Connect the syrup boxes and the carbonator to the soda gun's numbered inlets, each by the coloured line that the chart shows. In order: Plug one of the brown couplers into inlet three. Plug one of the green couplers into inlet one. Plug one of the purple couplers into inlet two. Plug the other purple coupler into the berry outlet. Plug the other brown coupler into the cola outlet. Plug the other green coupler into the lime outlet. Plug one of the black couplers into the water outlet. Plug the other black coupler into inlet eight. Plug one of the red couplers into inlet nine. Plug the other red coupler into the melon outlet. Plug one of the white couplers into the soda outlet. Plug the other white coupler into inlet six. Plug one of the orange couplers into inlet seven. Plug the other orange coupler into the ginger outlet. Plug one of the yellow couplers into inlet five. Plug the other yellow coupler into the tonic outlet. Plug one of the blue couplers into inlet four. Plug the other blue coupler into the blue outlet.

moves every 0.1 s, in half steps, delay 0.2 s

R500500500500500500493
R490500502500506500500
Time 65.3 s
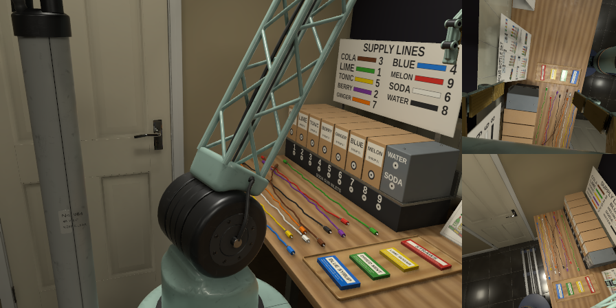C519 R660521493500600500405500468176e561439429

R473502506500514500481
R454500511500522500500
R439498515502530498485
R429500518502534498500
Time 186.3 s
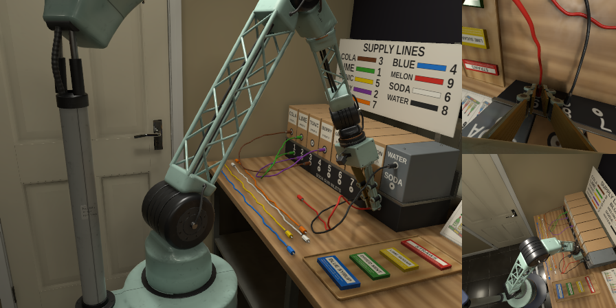C519 R630647546538592492469521593014e539477509

hold
R500500500
R502502500500500500510
hold
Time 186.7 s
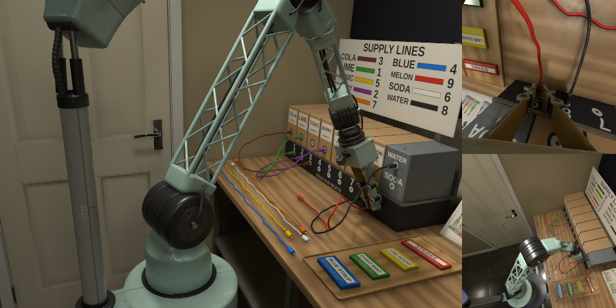C519 R630647546539592493469521593014e539476508

R502500500
hold
hold
hold
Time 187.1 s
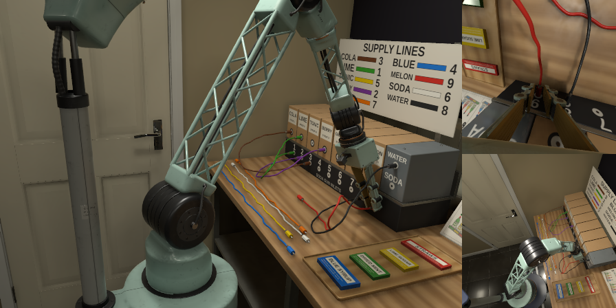C519 R630647546538592492469521593025e539477509

R488480500
R476456500
R461430502
R455422503
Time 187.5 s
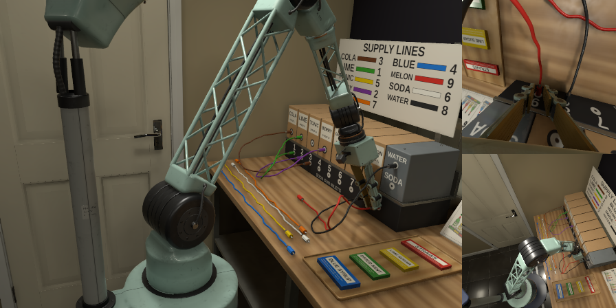C519 R629644546538592492469521593025e538476508

R447412502
R445412504
R444418508500494502500
R445432514499486504500
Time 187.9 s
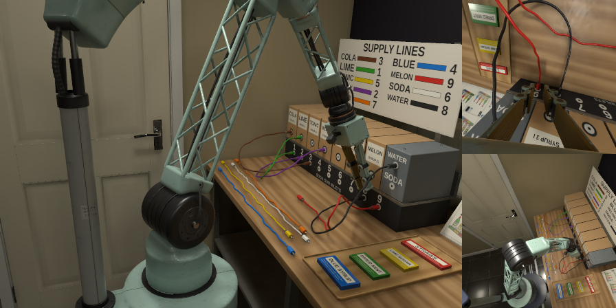C519 R619626547539592493469520593025e523466500

R455468519499476506500
R466504525501468508500
R472522526503464509500
R472522524503464507500
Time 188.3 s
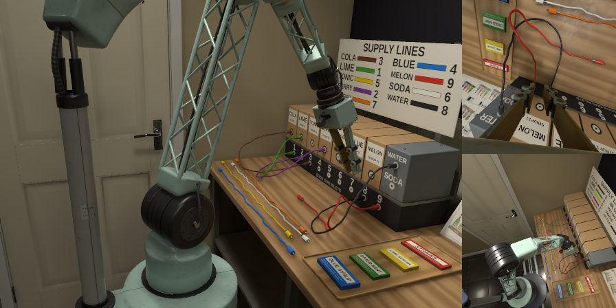C519 R608615550539592498456520588025e509460492

R472522526503464507500
R472524526503462509500
R472522526505462509500
R472522526505464507500
